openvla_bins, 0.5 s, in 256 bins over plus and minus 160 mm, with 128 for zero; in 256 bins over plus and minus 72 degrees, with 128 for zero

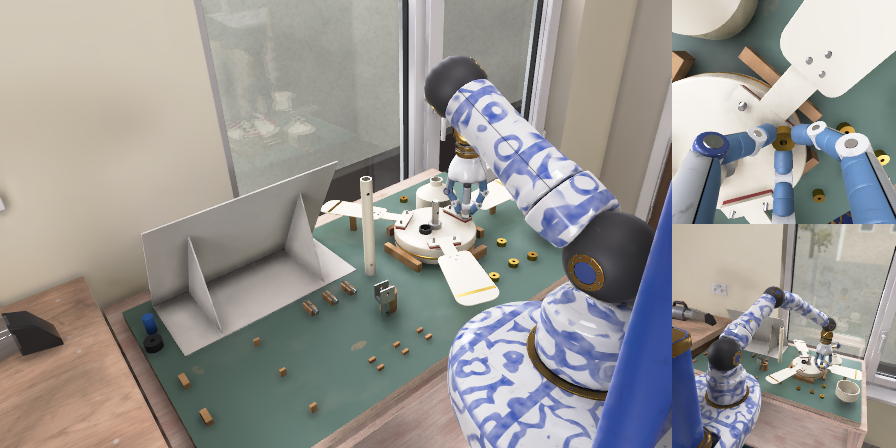R 313 -33 1227, 8 85 52, 74 30 -61, 15, tips 0 -16 146, 13 8 145, -14 7 146. Base. Camera 733, -8 -85 -52

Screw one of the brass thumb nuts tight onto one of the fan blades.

127 128 127 134 183 161 35 128 114 134 143 138 136 112 139 137 128 128 128
